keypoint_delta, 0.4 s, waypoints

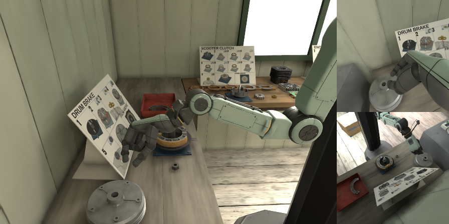R -109 416 510, -37 70 -61, -86 -1 52, 6, tips 20 38 147, 21 74 150, 8 51 87, -13 48 77. Camera 575, 0 45 89, 100 0 0

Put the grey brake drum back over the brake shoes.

R499502500496499502506500496t500508501i501492501m500501503r500500503
